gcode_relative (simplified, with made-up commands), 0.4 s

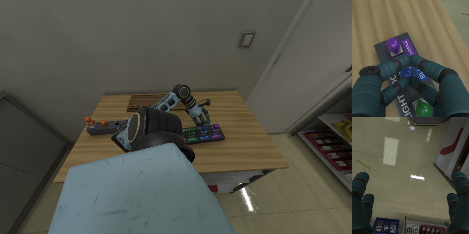R 412 -182 274, 0 0 -100, 0 100 0, 112, tips 19 -66 131, 19 66 131, -19 66 131, -19 -66 131. L 337 426 132, 54 -35 -77, -54 -84 1, 0, tips 19 6 131, 19 -7 130, -19 -8 130, -19 5 130. Base. Head 74 47. Camera 74 77 618, 18 65 -73, 96 -27 0

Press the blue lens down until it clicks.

T1 G91 G1 X-0.3 Y0.3 Z0.2
T2 G91 G1 X5.2 Y-1.0 Z-15.6
